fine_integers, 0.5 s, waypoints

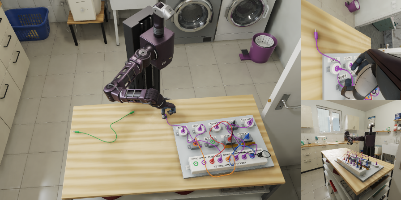R 443 -337 186, 42 -19 -89, 2 98 -20, 13, tips 14 22 90, 14 57 91, 5 37 62, -8 34 56, -18 33 50. Base. Camera 984 -978 1427, -44 42 -79, 71 70 -3
44342,-33656,18623,-290,26946,-2811,1261,1407,2181,9011,1422,5734,9128,518,3671,6233,-838,3360,5563,-1832,3320,4985,0,0,0

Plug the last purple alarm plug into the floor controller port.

37947,-26781,17664,3778,30082,-1086,1271,1410,2103,9025,1410,5715,9127,512,3708,6193,-839,3363,5576,-1816,3320,4988,14,11,-1
